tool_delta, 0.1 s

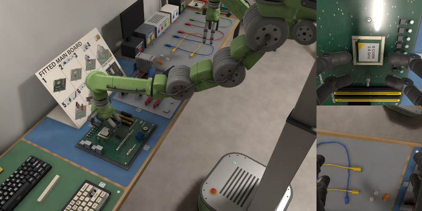R 263 746 1322, 0 100 0, -32 0 -95, 126, tips 18 -74 147, 18 74 147, -18 74 147, -18 -74 147. L -238 892 805, -1 100 1, -88 -1 47, 47, tips 18 31 131, 18 -32 132, -18 -32 132, -18 31 131. Base. Camera 930, -1 69 72, 100 2 0

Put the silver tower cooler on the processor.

R500500500500500500500 L475503486501499499507t500504504i500496504m500496504r500504504 B500500500
